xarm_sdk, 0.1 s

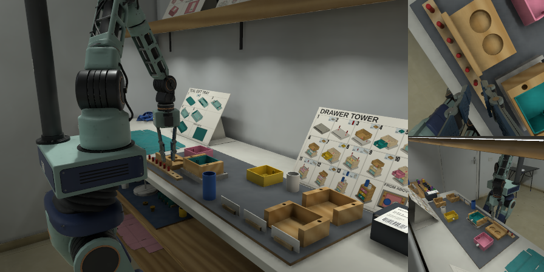R 341 256 82, 1 0 -100, 96 -26 1, 24. Base. Camera -213 -849 466, 53 81 -24, 83 -55 -1
arm.set_servo_cartesian([340.8, 256.4, 82.4, 179.7, -0.2, 74.7])
arm.set_gripper_position(148)
base.move(0.0, 0.0, 0.0)

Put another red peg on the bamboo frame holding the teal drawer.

arm.set_servo_cartesian([340.1, 257.0, 63.4, 179.7, -0.2, 74.7])
base.move(-0.2, 0.2, 0.0)
